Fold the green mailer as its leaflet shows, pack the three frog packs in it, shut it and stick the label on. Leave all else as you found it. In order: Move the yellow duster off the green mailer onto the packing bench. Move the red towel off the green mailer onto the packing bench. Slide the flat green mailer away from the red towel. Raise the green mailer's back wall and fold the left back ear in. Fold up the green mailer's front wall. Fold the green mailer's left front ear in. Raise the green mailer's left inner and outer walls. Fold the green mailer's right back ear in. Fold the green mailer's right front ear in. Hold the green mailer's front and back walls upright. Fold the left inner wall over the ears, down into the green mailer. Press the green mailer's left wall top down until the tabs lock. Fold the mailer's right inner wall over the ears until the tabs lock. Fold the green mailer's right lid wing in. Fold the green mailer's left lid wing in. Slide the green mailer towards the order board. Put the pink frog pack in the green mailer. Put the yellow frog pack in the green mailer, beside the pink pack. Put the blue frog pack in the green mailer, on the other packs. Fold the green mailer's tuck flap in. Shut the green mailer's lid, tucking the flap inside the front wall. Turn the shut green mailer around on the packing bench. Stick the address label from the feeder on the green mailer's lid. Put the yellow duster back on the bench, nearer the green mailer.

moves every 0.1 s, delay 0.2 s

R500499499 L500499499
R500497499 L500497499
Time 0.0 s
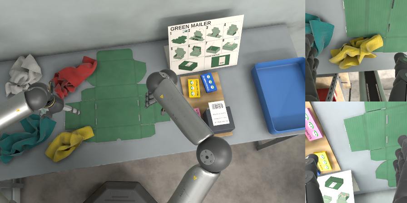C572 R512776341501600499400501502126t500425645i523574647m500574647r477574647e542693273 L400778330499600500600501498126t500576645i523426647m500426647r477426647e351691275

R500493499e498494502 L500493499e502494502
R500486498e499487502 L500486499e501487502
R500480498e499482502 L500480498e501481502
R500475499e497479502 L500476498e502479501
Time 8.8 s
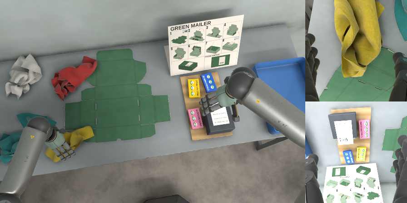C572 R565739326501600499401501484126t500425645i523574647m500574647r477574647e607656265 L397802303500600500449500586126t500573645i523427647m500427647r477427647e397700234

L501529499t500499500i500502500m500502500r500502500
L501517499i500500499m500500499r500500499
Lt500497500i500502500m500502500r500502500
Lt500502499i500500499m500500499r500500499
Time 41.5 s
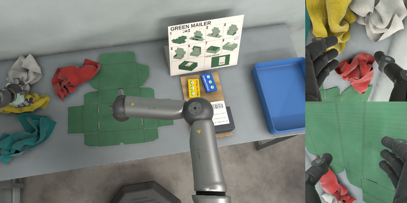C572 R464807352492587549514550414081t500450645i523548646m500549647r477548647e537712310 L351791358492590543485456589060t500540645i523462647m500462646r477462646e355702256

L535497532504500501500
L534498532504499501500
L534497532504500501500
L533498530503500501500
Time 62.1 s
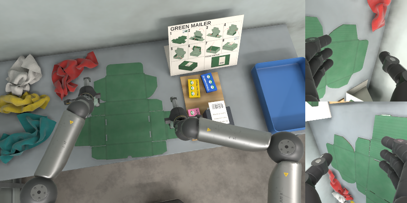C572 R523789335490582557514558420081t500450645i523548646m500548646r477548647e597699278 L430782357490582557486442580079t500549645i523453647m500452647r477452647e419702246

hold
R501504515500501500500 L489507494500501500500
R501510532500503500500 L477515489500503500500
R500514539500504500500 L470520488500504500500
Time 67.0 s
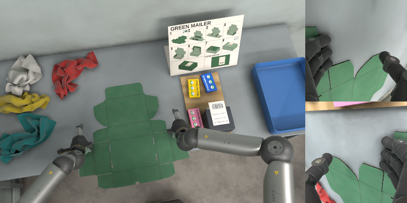C572 R527815329490582557513558419081t500450645i523548647m500549646r477548647e597715279 L418814312490582557486442581079t500549645i523452646m500452647r477451646e391714216

R499484503t500505500i500495500m500495500r500496499 L500483500500499500500i500497500m500496499r500497500
R495479501500499500500i500495500 L500477502499496497500i500499500m500500499r500499500
R493487492i500495500m500495500r500495500e494493501 L502484502497493491500i500502499m500502500r500502500
R491497485t500502500i500495500m500495500r500494500e490498502 L503493503495491487500m500503501r500503500
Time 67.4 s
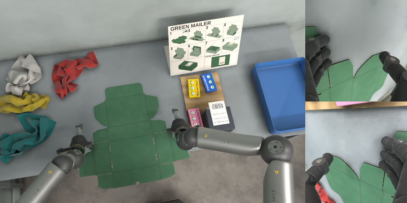C572 R526813330491582557514557419077t500452645i523547647m500547646r477546646e597713279 L418811312490582556485443581082t500549645i523450647m500449647r477449647e390712216

R489500484499500500500t500502500i500495500m500495500 L502497504494490486500t500501500
R489501484t500504500i500495500m500495500r500495500 L502497505494489486500
R490501484t500505500i500495500m500495500r500495500 L502498504494489486500m500501500
R490501483t500505500i500495500m500495500r500495500 L503496504494490485500
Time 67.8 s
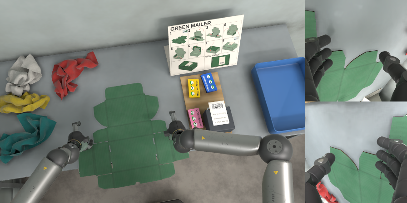C572 R522810325490582556515557419069t500455645i523541647m500541646r477540646e594711279 L419807313498587550466452581080t500549645i523452647m500451647r477451647e391711216

R491501483499500500500t500505500i500495500m500495500r500495500 L503497503494490485500
R490501484t500505500i500495500m500495500r500495500 L503497503494490486500
R490500484t500505500i500495500m500495500r500495500 L502497503494490486500
R490500483499500500500t500505500i500495500m500495500r500495500 L502497504494490486500
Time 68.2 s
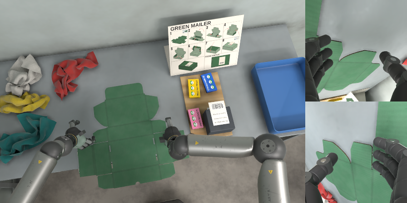C572 R518811318490583555515556418058t500460645i523535647m500535646r477535646e590712280 L420807315510590542445470578080t500550645i523452647m500452647r477452647e392712218

R490501483t500505500i500495500m500495500r500495500 L503497504494490485500
R490501484t500505500i500495500m500495500r500495500 L503497503494490486500
R490501484t500505500i500495500m500495500r500495500 L502497503495490486500
R490500484499500500500t500505500i500495500m500495500r500495500 L502498503495490485500
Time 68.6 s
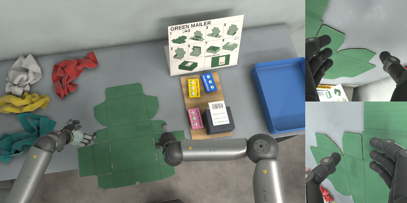C572 R513811312490583554515555418047t500465645i523530647m500530646r477529646e585714280 L421806317524590536429491570080t500550645i523452647m500452647r477452647e393714221

R490500483t500505500i500495500m500495500r500496500 L502498503494490485500
R490501484t500504500i500495500m500495500r500496500e483500499 L503497503494489486500
R490501484499500499500t500505500i500495500m500495500r500496500e483501500 L503498503494489486500
R490500484t500504500i500495500m500495500r500496500e484503499 L503498503494490486500
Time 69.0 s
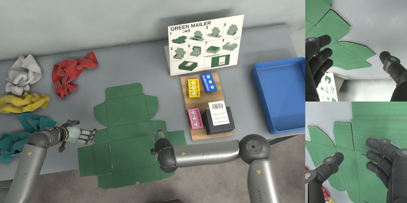C572 R508811305490584553515554417036t500471645i523524647m500524646r477524646e580715280 L421805319538586533420513558080t500550645i523452647m500452647r477452647e395717222

R491500484t500504500i500495500m500495500r500496500 L503498503495490486500
R490501484t500504500i500495500m500495500r500496500 L503497503495490486500
R490501483499500500500t500504500i500495500m500495500r500496500 L502498502494490485500
R490500483t500504500i500495500m500495500r500496500e484500498 L502498502494490485500
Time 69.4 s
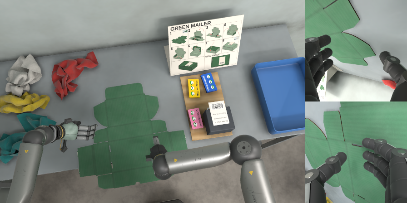C572 R503812298491584553515554417025t500475645i523518647m500518646r477519646e573716279 L423804321551579533417536543080t500550645i523452647m500452647r477452647e396720224

R490500484499500500500t500504500i500495500m500495500r500496500e480493497 L503498503495490486500
R490501484t500504500i500495500m500495500r500496500e478492496 L503498503494489486500
R490500483t500504500i500495500m500495500r500496500e479493496 L503498502494489486500
R490500483499500500500t500504500i500494500m500495500r500496500e479493494 L504497502495490486500
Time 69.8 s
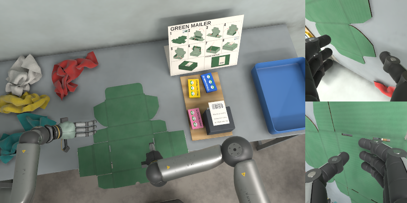C572 R499813292491585552515552416015t500480645i523512647m500512647r477515646e565716278 L423804322562570535422557526080t500550645i523452647m500452647r477452647e398725226

R490500484t500504500i500495500m500495500r500495500e480494494 L504498502495490485500
R490501484499500500500t500504500m500496500r500495500e482498494 L503498502494490485500
R490501484t500504500r500495500e482497495 L503498502494489486500
R490500484499500500500t500504500r500496500e480493492 L504498502494489486500
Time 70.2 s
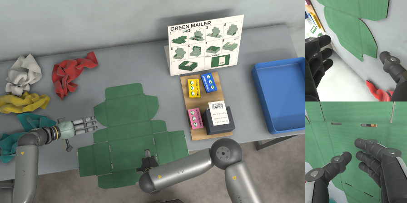C572 R494813285491586551515552416005t500484645i523506647m500507647r477510646e556712276 L424803324571559540434574509080t500550645i523452647m500452647r477452647e400731226

R490500483t500504500e480494492 L504499501494490485500
R490500483t500504500e482499492 L504497502495490485500
R491501483499500500500t500504500e486504493 L504498502495490486500
R491505486t500505500e487506493 L503505501496492489500
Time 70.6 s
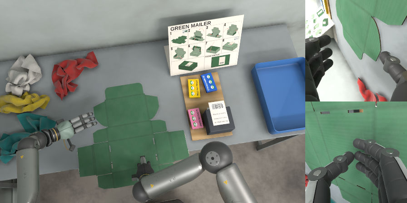C572 R489814278491586550515551415000t500488645i523504647m500504647r477505647e548710273 L425802326576546546452587492080t500550645i523452647m500452647r477452647e401736225

R490514491t500502499i500498499m500498499r500499499 L503517499
R492515496t500503498r500498499 L502519499
R497508498 L502509499
Rt500503499m500497499r500499500
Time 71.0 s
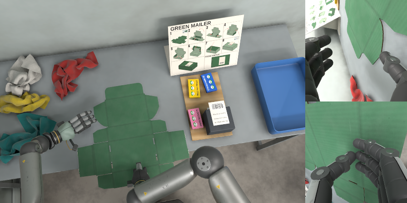C572 R485817273491586549516550415000t500491645i523504647m500506647r477504646e541713270 L426805327577537552467593482080t500550645i523452647m500452647r477452647e404743224

hold
hold
hold
hold
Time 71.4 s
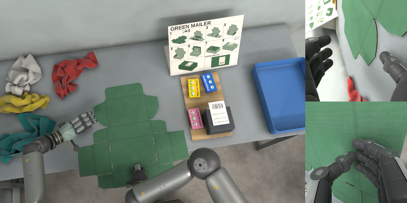C572 R483819272491587549516550415000t500491645i523503646m500506647r477503646e540714269 L426808327577537552467593482080t500550645i523452647m500452647r477452647e405743225

R502499501 L503499499
hold
L503498498
hold
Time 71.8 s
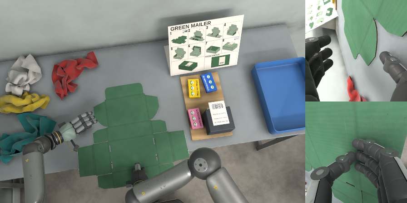C572 R484819273491587549516550415000t500491645i523503646m500506647r477503646e541714269 L426808327577537552467593482080t500550645i523452647m500452647r477452647e405743225

hold
R501502499
R502505499
R501507499
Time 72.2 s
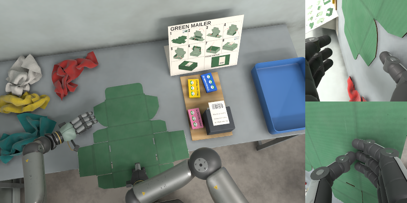C572 R484819273491587549516550415000t500491645i523503646m500506647r477503646e541714269 L426808327577537552467593482080t500550645i523452647m500452647r477452647e405744225

R501507499 L504499499
L514499502501500499500
L525499505502501498500
L530499506502502498500
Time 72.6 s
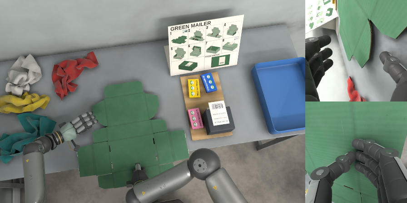C572 R484822272491587549515550415000t500491645i523503646m500505647r477503646e540716269 L427808327577537552467593482080t500550645i523452647m500452647r477452647e405744225

L529498507502502498500
L529499506502501498500
Rt500502499 L528499506502501498500
R501496500m500498499 L517499503
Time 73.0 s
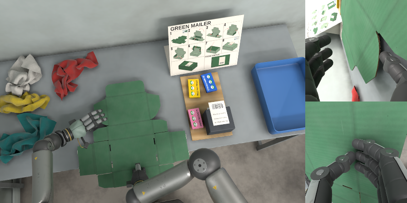C572 R484822272491587549516550415000t500491645i523503646m500505647r477503646e540716269 L439808331579533551470594486080t500550645i523452647m500452647r477452647e408747226

R501492500 L506498500
R500490500
R500491502501500500500
R501493516505500501500
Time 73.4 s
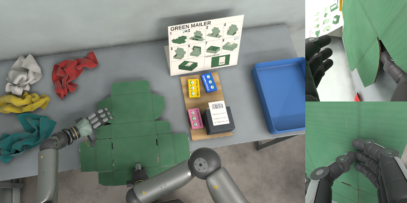C572 R484820273491587549516550415000t500491645i523503646m500506647r477503646e541715269 L445808332580531551471595487080t500550645i523452647m500452647r477452647e410749227

R502495531510500502500 Lt500499499
R503496539513500502500 L502499499
R503497536512500502500e508511502
R502502521507500502500t500503499m500496499e509515502
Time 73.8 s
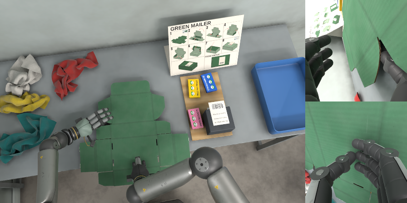C572 R484818280490582556515557419000t500491645i523503646m500506647r477503646e542714270 L445808332580531551471595487080t500550645i523452647m500452647r477452647e410749227

R502509507
R501511500501500500500 Le501499502
R501510498e502515499 L502496497501501500500
R501507498t500502499m500499499e503512500 L504485491506504498500t500500501
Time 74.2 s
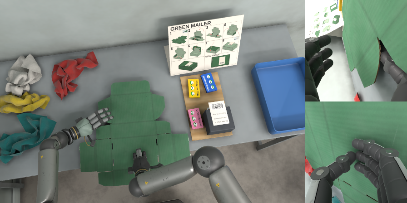C572 R484820291488576564514565426000t500491645i523503646m500505647r477503646e544718271 L445808332580531551471595487080t500550644i523452647m500452647r477452647e410749227

Rt500503498 L508474485510508497500
L508476482510509499500
Rt500503498m500503501 L509481481508509500500t500497501
L509485481507509500500t500495501
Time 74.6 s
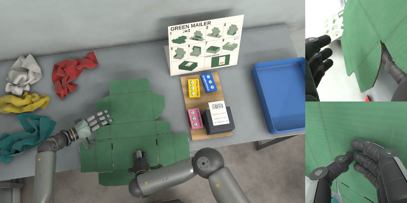C572 R484821290488575565514566426000t500488645i523501645m500501645r477501645e544721270 L446803329584526549472596497082t500552645i523452647m500452647r477452647e407748224

L508486483508509501500t500495500
Rm500504502 L508490483509509502500t500494500
Rt500503499 L506493484510509503500t500494500
Rm500505503 L507496483510510504500
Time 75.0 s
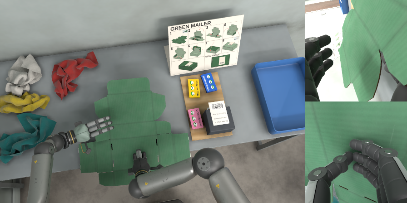C572 R484821290488575565514566426000t500488645i523499644m500501644r477500644e544721270 L448795321589522539470594516082t500552645i523452647m500452647r477452647e402745221

Rm500506503 L507495484510509505500t500494500
Rt500503498 L507495484509509505500
Rt500503498m500507503 L507496483510510505500t500493500
Rt500513494i500499500m500501501r500499500 L506498482512510505500
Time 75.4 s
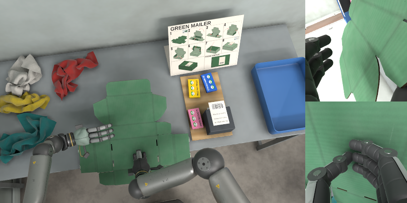C572 R484820289488575565514566426000t500487645i523498643m500500643r477499644e544721270 L450793315592523532467589533082t500552645i523452647m500452647r477452647e399741219

Rt500524487i500494497m500495498r500493497 L505501481513509505500t500492500
Rt500530483i500491496m500491497r500491496 L505502481514510504500
Rm500490497 L506503480515510504500t500492500
Ri500496498 L506502481515510504500t500492500
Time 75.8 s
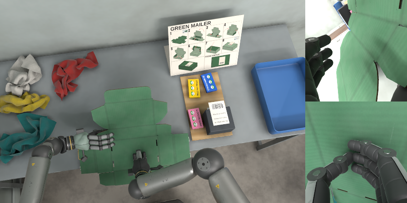C572 R484820289488575565514566426000t500490643i523495642m500501642r477495642e544721270 L451793307594526523466576555082t500551645i523452647m500452647r477452647e396737217

Rt500526485m500488497 L505503481514510505500t500492500
L505504483513508504500t500492500
L504505485512507503500
L504506486512506503500
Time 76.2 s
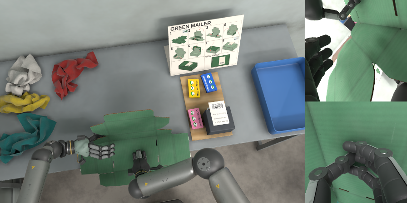C572 R484820289488575565514566426000t500492642i523490639m500503643r477490640e544721270 L452794300595528517469560573080t500550645i523452647m500452647r477452647e394734215

Rt500526485m500486496 L503506487513506503500
L503506486512506504500
L503506486512506504500t500492501
Rt500521489i500503502m500489498r500503502 L502506487512506504500
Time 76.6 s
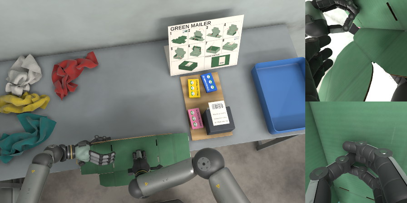C572 R484820290488575565514566426000t500492643i523489639m500503643r477490639e544721270 L452797294594530514474541587080t500550644i523452647m500452647r477452647e392733212

Rt500514492i500506503m500493498r500506503 L501506487513506504500
Rt500507496i500508505m500496500r500508504 L501508486513507504500t500494500
Rt500501499i500509505m500500502r500509505 L500511485512509505500t500495500
Rt500499500i500508504m500503503r500508504 L500512485513510506500
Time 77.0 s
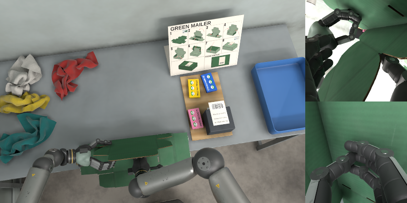C572 R484821290488575565514566426000t500492644i523493641m500503644r477493642e544721270 L453800289594533512480522596078t500548645i523452647m500452647r477452647e390731210

Rt500500499m500504503 L500512485513510506500t500496500
L500512485513510506500
L500511486512509506500t500497500
Rt500512494i500497499m500499500r500497499 L501509489507506504500
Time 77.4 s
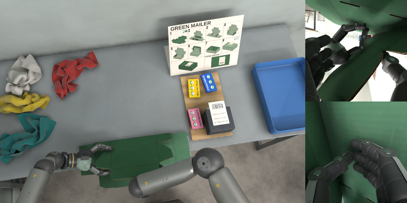C572 R484821290488576564514566426000t500488644i523500645m500502644r477500645e544721270 L452805283592538506493501600079t500549645i523452647m500452647r477452647e390728210

Rt500523487i500492496m500493497r500492496
Rt500528483i500489494m500490495r500489494 L502503497t500491500
Rm500489495 L502502498497500500500
L503498502492496498500t500490500
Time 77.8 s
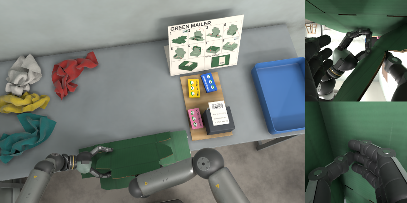C572 R484821290488575565514566426000t500491643i523495643m500502644r477495643e544721270 L451807281591542505499490600083t500553645i523452647m500452647r477452647e389726210

Rt500525485i500499500m500487494 L503493507487493496500t500490500
Rm500486494 L503489511486491495500t500491500
L503488513486491494500
Rr500500501 L502487513486491494500
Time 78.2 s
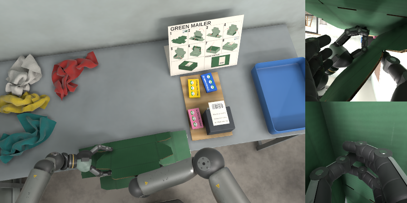C572 R484821290488575565514566426000t500493643i523489640m500504645r477489639e545721270 L452805283592539506492502600077t500547645i523452647m500452647r477452647e390727210

Rt500525485m500484493r500501500 L502488513487491494500t500498501
L501490512487492495500t500499501
L501492512487493496500t500501501
L501493512487494496500t500501500
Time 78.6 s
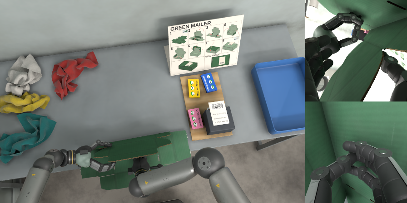C572 R484821290488576564514565426000t500493643i523490640m500504646r477490640e545721270 L453800289594532512480523595075t500544645i523452647m500452647r477452647e390730210

Rt500522486i500501500m500486494r500501501 L501494511487495496500t500502500
Rt500516491i500504502m500490496r500504503 L501494511487495497500t500502500
Rt500509494i500507503m500494497r500506504 L501494512488495497500t500502500
Rt500503497i500509504m500498499r500508504 L501494511488495496500t500502500
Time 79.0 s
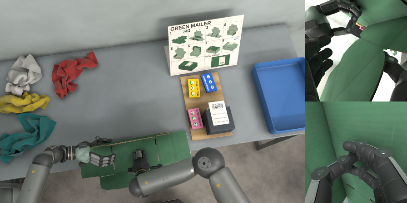C572 R484821290488576564514565426000t500494643i523490640m500505646r477490640e545720271 L452797294595530513474543587077t500547645i523452647m500452647r477452647e392732212

Rt500497500i500510505m500502501r500509505 L500494512487494496500t500502499
Ri500507503r500507503 L500495513486493496500t500502499
Rt500500499 L500496516485492496500
L500497517484491495500
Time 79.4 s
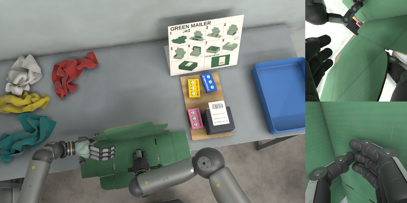C572 R484821290488576564514565425000t500489644i523500645m500503645r477500645e545721270 L452794300595527516470560574079t500549645i523452647m500452647r477452647e394734215

L500497516485491495500
L499497516485491495500
L498498516486491497500t500498500i500502500m500501500
L487506509493496505500t500494500i500505500m500504500r500504500
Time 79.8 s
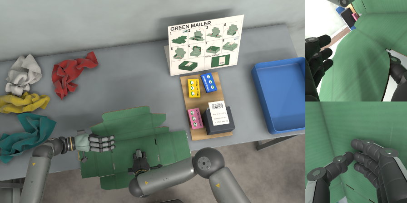C572 R484821290488576564514565425000t500488644i523501645m500502645r477501646e545721270 L452793307594525522467578554080t500550645i523452647m500452647r477452647e396737217

L476511503500500512500i500505500
L481508501502501510500i500505500m500505500r500504500
L493503500501501504500t500502500i500505500m500505500r500504500
Lr500504500
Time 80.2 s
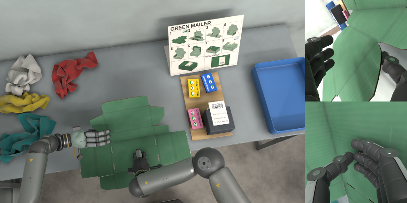C572 R484821290488576564514565425000t500488644i523501645m500502645r477501646e545721270 L445796311591534525458578545073t500546645i523456646m500455647r477455647e398735221

Lt500498500r500502500
Lt500488500i500505500m500505500r500505500
Lt500479498i500510499m500509499r500509499
Lt500479497i500510499m500510499r500510499
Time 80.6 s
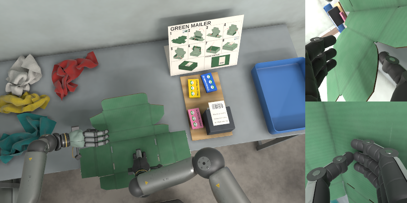C572 R484821290488576564514565425000t500488644i523501645m500502645r477501646e545721270 L444797311590536524457578546069t500546645i523460647m500459647r477458647e398734222

Lt500504500i500496500m500497500r500498500
Lt500512502
Lt500515502
Lt500510501
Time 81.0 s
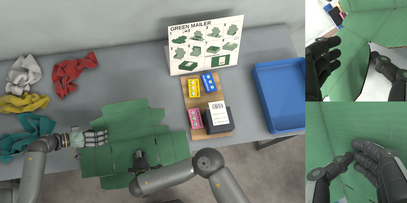C572 R484821290488576564514565426000t500488644i523501645m500502645r477501646e545721270 L444797311590536524457578546051t500534644i523465646m500465646r477464647e398734222

hold
Lt500499500
Lt500497499
L496502500500500503500t500496499
